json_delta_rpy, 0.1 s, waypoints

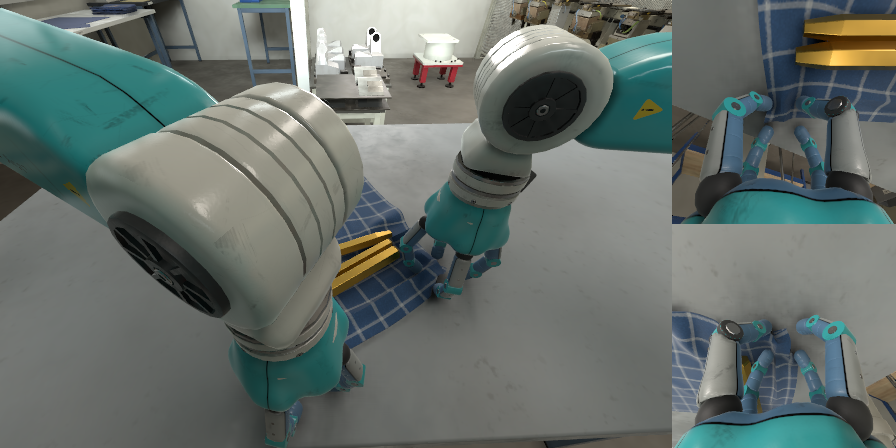R 365 -102 893, 0 2 -100, -100 10 0, 40, tips 0 -27 123, 27 0 123, 0 27 123, -27 0 123. L 227 48 892, 0 0 -100, 100 -9 0, 40, tips 0 26 123, 26 0 123, 0 -27 123, -27 0 123. Base. Head 6 45. Camera 155 9 1169, 70 7 -71, 10 -99 0

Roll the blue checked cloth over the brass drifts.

{"right": {"position": {"x": -1.1, "y": -0.5, "z": -3.6}, "rotation": {"roll": 0.0, "pitch": 0.2, "yaw": 0.0}, "thumb": {"thumb_x": 0.0, "thumb_y": -0.1, "thumb_z": 0.0}, "index": {"index_x": 0.3, "index_y": 0.0, "index_z": 0.5}, "middle": {"middle_x": 0.0, "middle_y": -0.3, "middle_z": -0.1}, "ring": {"ring_x": -0.3, "ring_y": 0.0, "ring_z": 0.3}}, "left": {"position": {"x": -0.7, "y": 0.5, "z": -4.9}, "rotation": {"roll": 0.1, "pitch": 0.3, "yaw": 0.0}, "grip": 0.32, "thumb": {"thumb_x": 0.0, "thumb_y": 0.7, "thumb_z": 0.6}, "index": {"index_x": 0.4, "index_y": 0.0, "index_z": 0.4}, "middle": {"middle_x": 0.0, "middle_y": -0.3, "middle_z": 0.5}, "ring": {"ring_x": -0.3, "ring_y": 0.0, "ring_z": 1.0}}, "base": {"forward": -0.3, "left": 0.0, "turn_left": 0.0}, "head": {"pan": -0.6, "tilt": 0.0}}
